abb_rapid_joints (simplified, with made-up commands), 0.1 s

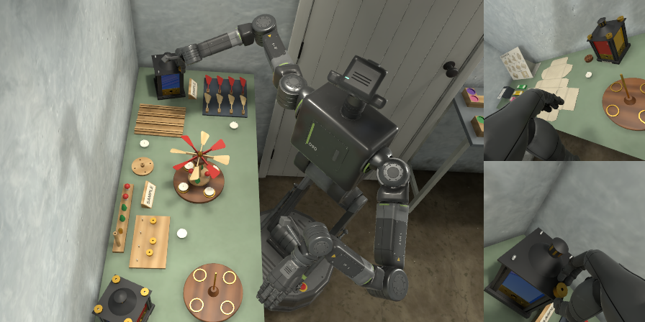R joints 87 121 -104 96 45 -77 101, 73 -779 178, -5 -11 -99, -40 -91 12, 26, tips 13 26 124, 23 67 125, 6 67 124, -9 40 60, -22 40 55. L joints 55 40 -37 116 43 -102 46, 483 203 287, 0 0 -100, -100 0 0, 96, tips 15 12 123, 21 -106 124, 4 -106 125, -13 -107 122, -28 -104 102. Torso joints 366. Base. Camera 939 374 1521, -45 -37 -81, -74 67 10
T_ROB_R: MoveAbsJ [86.6,120.7,-104.4,95.7,44.7,-76.8,101.4], v10, fine, tool0;
T_ROB_R: g_MoveTo 26.3;
T_ROB_R: Set_thumb [13.1,25.7,123.6];
T_ROB_R: Set_index [23.2,67.1,125.1];
T_ROB_R: Set_middle [6.2,67.0,124.3];
T_ROB_R: Set_ring [-9.3,39.8,60.4];
T_ROB_R: Set_little [-21.7,39.9,54.7];
T_ROB_L: MoveAbsJ [55.3,39.8,-37.5,115.6,43.5,-101.8,45.6], v10, fine, tool0;
T_ROB_L: g_MoveTo 96.0;
T_ROB_L: Set_thumb [15.1,12.0,123.1];
T_ROB_L: Set_index [21.1,-105.7,124.2];
T_ROB_L: Set_middle [4.0,-106.2,125.3];
T_ROB_L: Set_ring [-12.5,-106.9,121.5];
T_ROB_L: Set_little [-28.1,-104.4,102.2];
Set_torso [366.0];
Set_base [0.0,0.0,0.0];

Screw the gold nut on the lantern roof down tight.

T_ROB_R: MoveAbsJ [83.5,129.2,-104.8,98.8,44.9,-52.5,80.2], v400, fine, tool0;
T_ROB_R: g_MoveTo 26.8;
T_ROB_R: Set_thumb [14.1,25.7,124.1];
T_ROB_R: Set_middle [6.2,67.5,124.8];
T_ROB_R: Set_ring [-10.3,40.3,64.4];
T_ROB_R: Set_little [-21.1,38.8,58.8];
Set_base [0.1,0.2,0.0];
